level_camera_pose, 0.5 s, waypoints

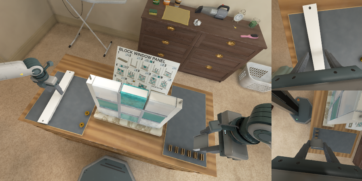R 319 510 72, 0 100 0, 25 0 97, 56. L -458 815 415, -1 100 0, 98 1 -19, 69. Base. Camera 878, 9 87 48, 100 -10 0
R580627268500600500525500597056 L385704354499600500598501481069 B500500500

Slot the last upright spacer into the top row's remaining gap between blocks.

R539595281500600500525500597046
